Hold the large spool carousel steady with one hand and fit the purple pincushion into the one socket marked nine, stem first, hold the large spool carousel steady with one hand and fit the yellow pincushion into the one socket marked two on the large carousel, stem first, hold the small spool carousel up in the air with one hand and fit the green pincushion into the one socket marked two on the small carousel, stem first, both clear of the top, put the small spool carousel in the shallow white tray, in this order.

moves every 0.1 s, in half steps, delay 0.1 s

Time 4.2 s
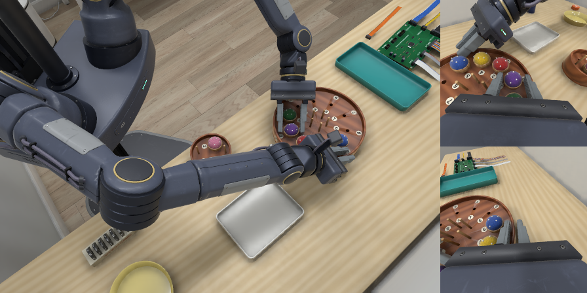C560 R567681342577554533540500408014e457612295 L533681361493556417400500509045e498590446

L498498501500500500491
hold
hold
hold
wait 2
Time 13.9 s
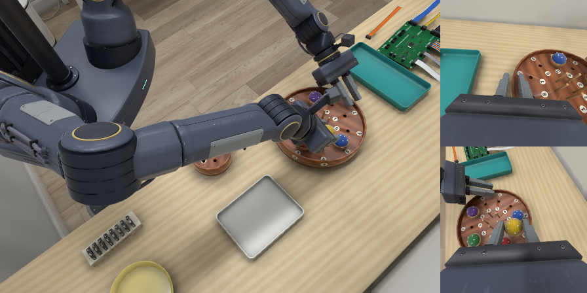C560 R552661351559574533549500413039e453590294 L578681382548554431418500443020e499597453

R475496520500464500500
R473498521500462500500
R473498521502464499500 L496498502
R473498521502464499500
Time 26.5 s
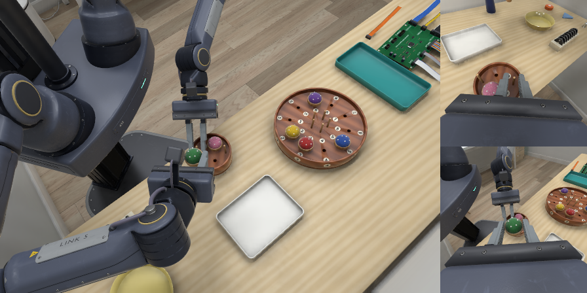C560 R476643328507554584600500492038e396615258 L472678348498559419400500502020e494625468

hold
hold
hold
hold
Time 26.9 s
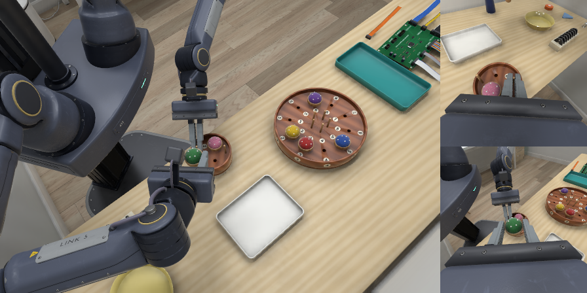C560 R476643328507554584600500492038e396615258 L471678348498559419400500502004e494625468

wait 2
L499478503
L499452503
L500428500499502498500
Re503500501 L500416500500506500500e506394494
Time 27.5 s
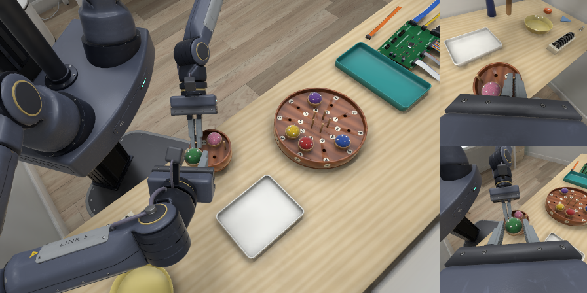C560 R476643328507554584600500492038e396615258 L472669348498559419400500503004e496616468

L504432500500514500500e500366482
L503462501501522502500e488326452
L511474499500522500500
L519482497499518498500e445306380
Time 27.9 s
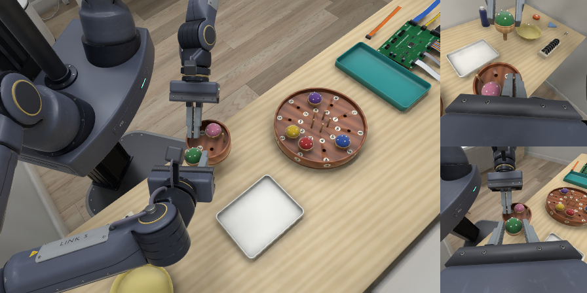C560 R476643328507555584600500492038e396615258 L473659348486560421401499517004e493580457

R498498501 L523482497496514497500e443362388
L516486500497516499500e459426422
R510498506 L517490502499520498500
R529500512 L517498502499528498500
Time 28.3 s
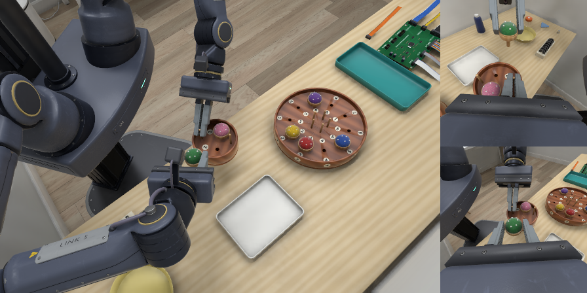C560 R477643328507554584600500492039e397615258 L477656347477559422404500529004e483559439

R549500519498500501500 L521500500500532500500
R561502526 L523502501502534499500
R555506534497500499500 L520500503502530499500
R535512545 L515498503500524500500
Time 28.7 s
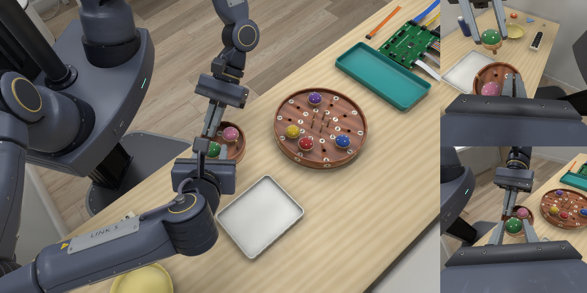C560 R489644333506555583600501492038e410615261 L482657347459559431414500551004e483560430

R516518543 L510498502500516500500
R504524529 L504498503499508498500
R499520514
R498508505
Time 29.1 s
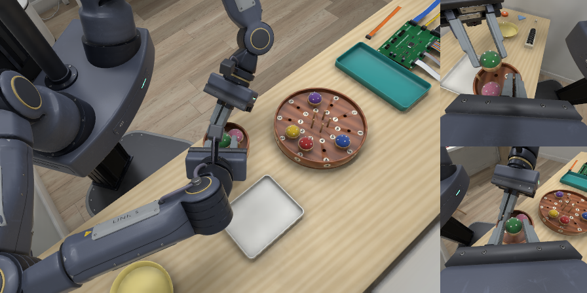C560 R491649339507556583600500492039e414618262 L484657347454560434418500558004e484561428

hold
hold
L498498501498500501500
hold
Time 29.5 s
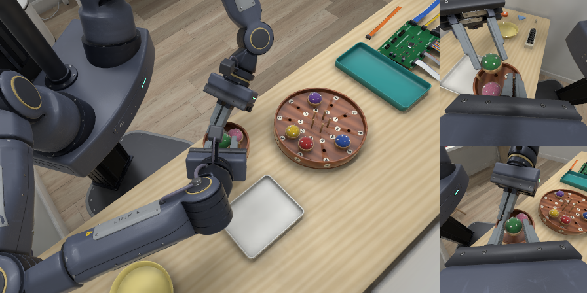C560 R491649339507556583600500492039e414618262 L484657347454559434418500558004e484561428

hold
R496510502
R496520502
R496518502
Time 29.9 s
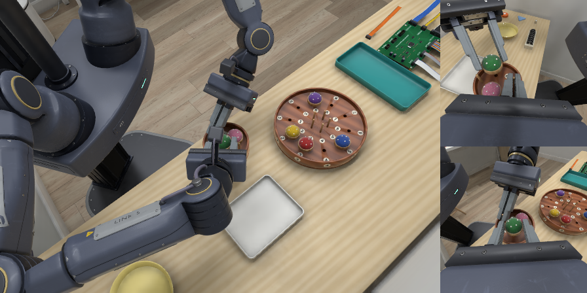C560 R491652339507555583600500492039e414619262 L484657347454559434418500558004e484561428

R499512503
R499510503
R499510503
R498506501
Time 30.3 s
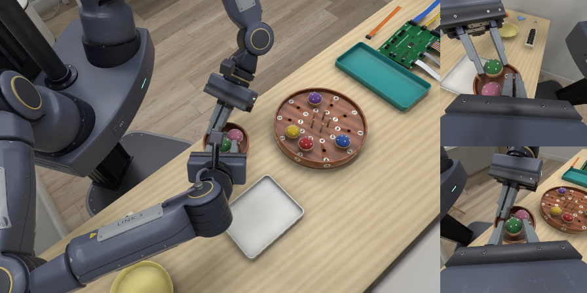C560 R491654339507556583600500492038e414621262 L484657347453559434418500558004e484561428

hold
hold
R499506503
R499516503
R498518501
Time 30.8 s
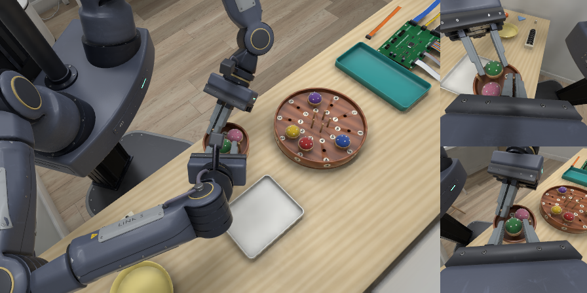C560 R491656339507555583600500492038e414622263 L484657347454559434418500558004e484561428

R498514501500500500510
R498508501500500500504
R499498503
R499480503
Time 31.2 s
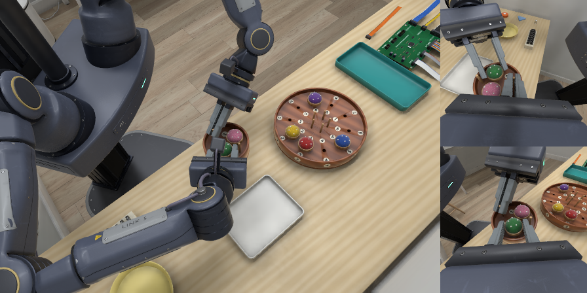C560 R491659339507555583600500492040e414623263 L484657347454559434418500558004e484561428

R499460503
R498444501
R495436498500502500500
R483444480500514500500
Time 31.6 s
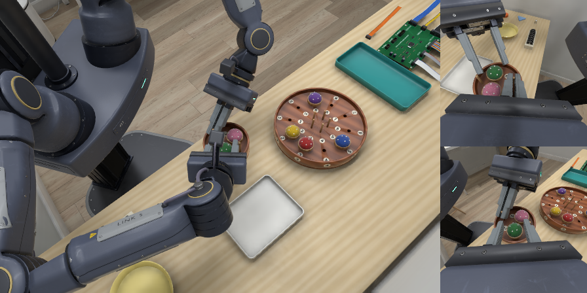C560 R491649339507555583600500492042e413617262 L484657347453559434418500558004e484561428

R468458461500526500500 L501498497
R458472446500532500500 L510498476499498498500
R458484443500532500500 L522500452499496498500
R460490442500534500500 L536502427500494500500
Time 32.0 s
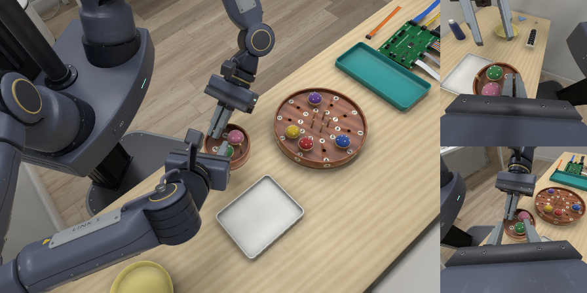C560 R484642330523556580596500472042e393611258 L485657343454559433418501557004e485563424

R460492446500532500500 L543504409500492500500
R468492456500526500500 L546504403499490498500
R478494471500516500500 L545506406497490499500
R489496488500508500500 L544524413497492499500
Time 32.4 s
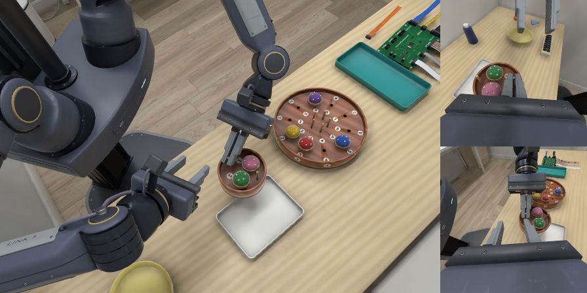C560 R476640319540556573588500452042e376608258 L495658323458559431415500552004e486572410

R495498498 L535544429499492498500
L520552457
L507544487
L501524502
